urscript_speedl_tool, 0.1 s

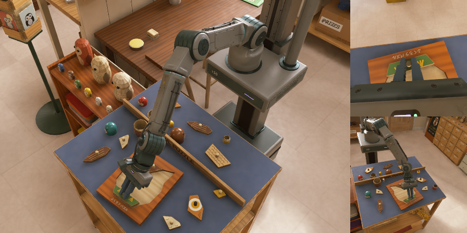R -170 1088 531, -45 79 -41, -67 0 74, 11. Camera 1144, 0 78 63, 100 -1 0

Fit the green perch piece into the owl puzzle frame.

speedl(in_tool([-0.019, -0.001, 0.032, 0.00, 0.00, 0.00]), a=5)
rq_move(255)
